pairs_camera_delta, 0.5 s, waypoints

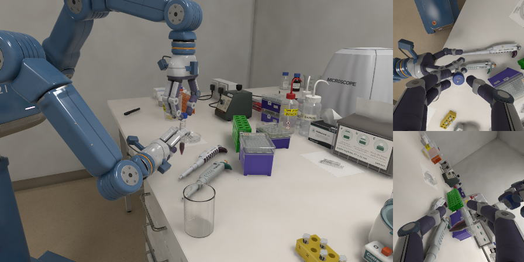R -55 32 737, 44 -30 84, 42 -76 -50, 47, tips 0 -32 146, 12 23 145, -12 40 147. L -36 -51 690, -2 94 35, 64 -25 73, 28, tips 0 23 145, 12 -21 146, -12 -22 147. Camera 1311, 1 -94 -34

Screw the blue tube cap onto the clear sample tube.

R: position x=+0 y=+0 z=+0 grip=-1 thumb thumb_x=+0 thumb_y=+0 thumb_z=+0 index index_x=+0 index_y=+42 index_z=-2 middle middle_x=+0 middle_y=-44 middle_z=-14 | L: position x=-1 y=-2 z=+1 rotation rx=+0.8 ry=-33.4 rz=-12.5 grip=+1 index index_x=+0 index_y=+0 index_z=+0 middle middle_x=+0 middle_y=-1 middle_z=+0
